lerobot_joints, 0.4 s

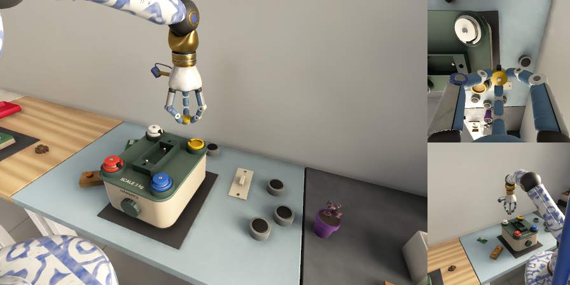R joints -33 37 -40 80 24 71 14, 580 72 195, 1 0 -100, 92 -38 1, 26, tips 0 -21 146, 19 11 146, -18 10 146. Torso joints 541. Base. Camera 133 -267 495, 72 39 -57, 51 -86 5
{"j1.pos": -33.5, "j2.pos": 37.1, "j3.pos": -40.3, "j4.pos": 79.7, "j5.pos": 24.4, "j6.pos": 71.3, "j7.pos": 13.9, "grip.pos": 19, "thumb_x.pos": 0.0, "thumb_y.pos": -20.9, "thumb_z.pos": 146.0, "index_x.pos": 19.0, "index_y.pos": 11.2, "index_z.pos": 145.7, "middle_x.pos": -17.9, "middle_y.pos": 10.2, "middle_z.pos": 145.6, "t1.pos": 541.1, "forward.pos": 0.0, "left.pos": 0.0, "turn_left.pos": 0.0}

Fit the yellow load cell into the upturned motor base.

{"j1.pos": -33.4, "j2.pos": 29.0, "j3.pos": -43.0, "j4.pos": 91.4, "j5.pos": 20.5, "j6.pos": 67.8, "j7.pos": 9.5, "grip.pos": 8, "thumb_x.pos": 0.0, "thumb_y.pos": -13.4, "thumb_z.pos": 142.8, "index_x.pos": 9.4, "index_y.pos": 6.0, "index_z.pos": 141.7, "middle_x.pos": -8.9, "middle_y.pos": 4.4, "middle_z.pos": 140.9, "t1.pos": 541.1, "forward.pos": 0.0, "left.pos": 0.0, "turn_left.pos": 0.0}
